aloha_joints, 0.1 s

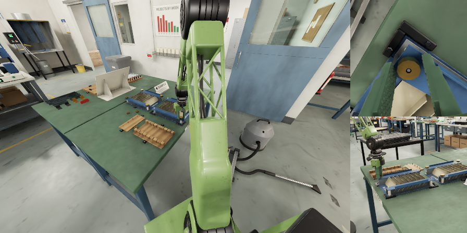R joints 20 28 120 0 32 168, 666 -216 52, -1 0 -100, 13 99 0, 36. Torso joints 542. Base. Camera 18 156 628, 72 -35 -60, -44 -90 0
[0.343, 0.486, 2.103, -0.003, 0.558, 2.934, 0.35, 0.542, 0.000, 0.000, 0.000]

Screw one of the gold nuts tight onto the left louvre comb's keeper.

[0.342, 0.486, 2.103, -0.005, 0.558, 2.684, 0.35, 0.542, 0.000, 0.000, 0.000]
